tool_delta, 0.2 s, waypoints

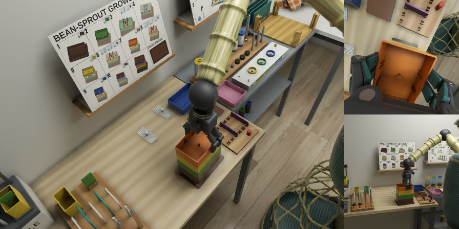R 43 805 542, 0 100 0, 76 0 -65, 101. Base. Camera 1767, -6 77 63, 100 8 0

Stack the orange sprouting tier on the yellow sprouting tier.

R500500500500500500511 B500500500
